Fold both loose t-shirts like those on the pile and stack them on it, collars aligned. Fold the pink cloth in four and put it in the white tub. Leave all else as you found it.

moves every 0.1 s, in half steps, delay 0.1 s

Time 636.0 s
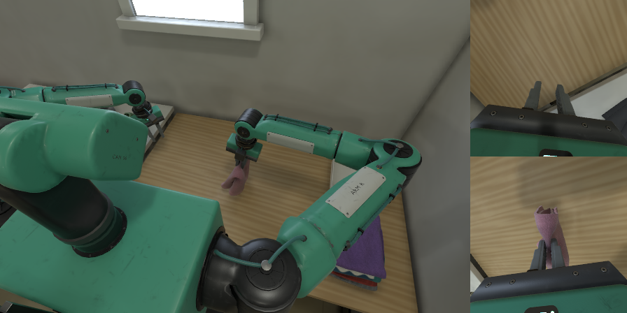C551 R496679387484599506592517464010e584618335 L410681426512599496414509450029e324604386

R565494519e521494470
R567496520500496500500e521492470
R569498520e518494473
R567498520500496500500
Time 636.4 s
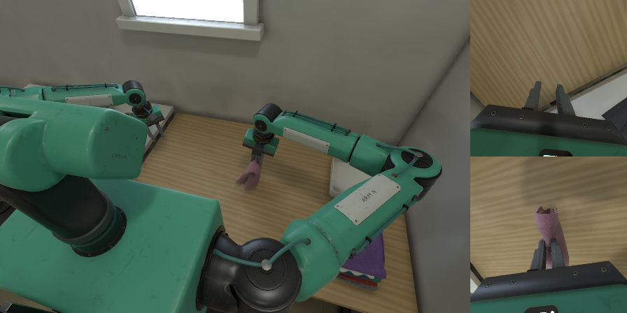C551 R511679392484598506593517466010e589616327 L410680426512599496414509450029e324604386

R542498512
R515498502
R500498498
hold
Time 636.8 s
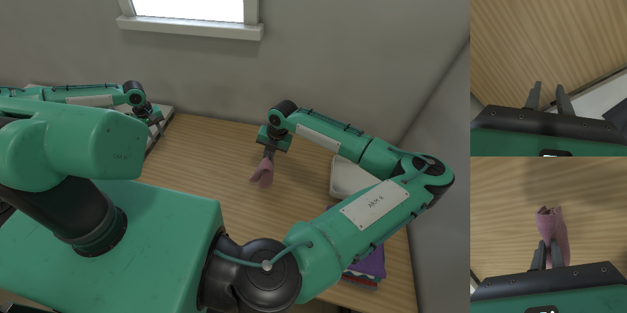C551 R520679395484598505593517468010e592616323 L410681426512599496414509450029e324604386

hold
hold
hold
hold
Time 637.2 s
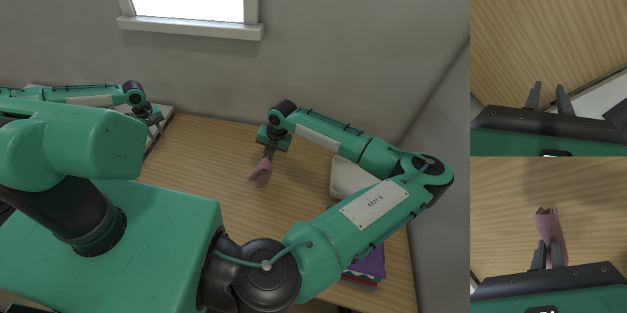C551 R520679395484599506593517468010e592616323 L410681426512599496414509450029e324604386

R497498497
hold
R500498498
hold
